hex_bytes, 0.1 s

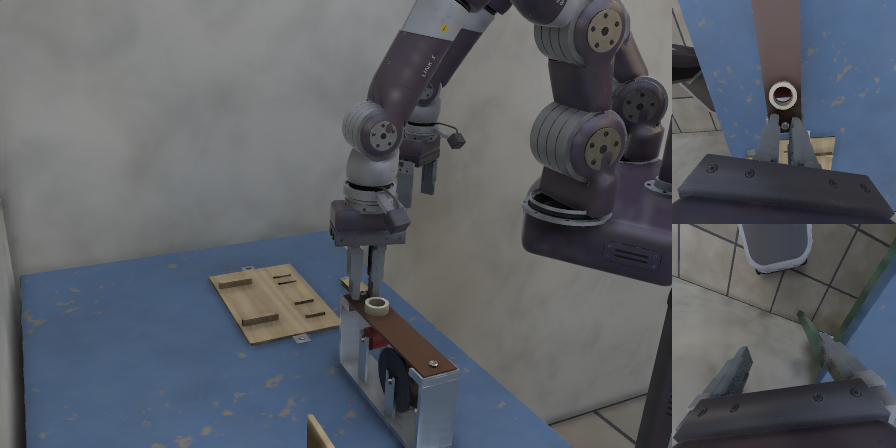R 179 444 1309, 0 100 0, -56 0 -83, 94. L 50 420 829, -1 100 -1, -98 -1 -17, 17. Base. Camera 550, 1 37 93, 100 -3 0

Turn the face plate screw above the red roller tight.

8008008008008008000007FB8018027FC7F1559D29800800800
